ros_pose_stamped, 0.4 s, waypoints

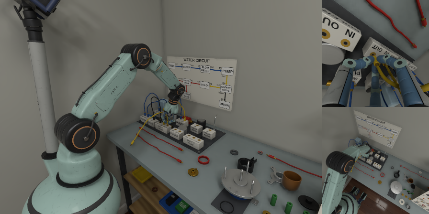R 540 121 82, -4 31 -95, -8 95 31, 7, tips 0 -11 145, 11 6 145, -10 5 145. Base. Camera -154 -593 590, 62 69 -38, 73 -68 -5
pose: {position: {x: 0.5400, y: 0.1213, z: 0.0817}, orientation: {x: 0.044, y: -0.987, z: -0.156, w: 0.014}}
gripper: {position: 0.0069}
thumb: {thumb_x: 0.0000, thumb_y: -0.0111, thumb_z: 0.1453}
index: {index_x: 0.0107, index_y: 0.0059, index_z: 0.1454}
middle: {middle_x: -0.0096, middle_y: 0.0054, middle_z: 0.1453}
base: {forward: 0.0000, left: 0.0000, turn_left: 0.000}

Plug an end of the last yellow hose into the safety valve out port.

pose: {position: {x: 0.5414, y: 0.1223, z: 0.0786}, orientation: {x: 0.044, y: -0.987, z: -0.156, w: 0.014}}
gripper: {position: 0.0141}
thumb: {thumb_x: 0.0000, thumb_y: 0.0084, thumb_z: 0.1333}
index: {index_x: -0.0154, index_y: -0.0089, index_z: 0.1254}
middle: {middle_x: 0.0158, middle_y: -0.0090, middle_z: 0.1259}
